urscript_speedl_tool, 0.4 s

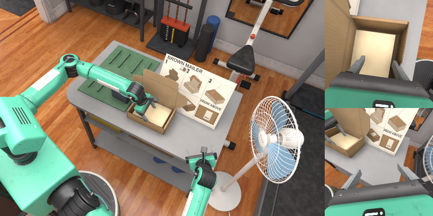R 255 1038 459, 7 55 83, 96 -26 9, 110. L 13 1129 713, 38 92 -3, -44 16 -88, 82. Base. Camera 1192, 6 83 55, 100 -7 0

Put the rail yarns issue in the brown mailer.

speedl(in_tool([0.000, 0.000, 0.000, 0.00, 0.00, 0.00]), a=5) # right
rq_move(0) # right
speedl(in_tool([-0.018, -0.019, 0.029, -0.27, 0.01, -0.10]), a=5) # left
rq_move(61) # left
set_base([0.000, 0.000, 0.000])
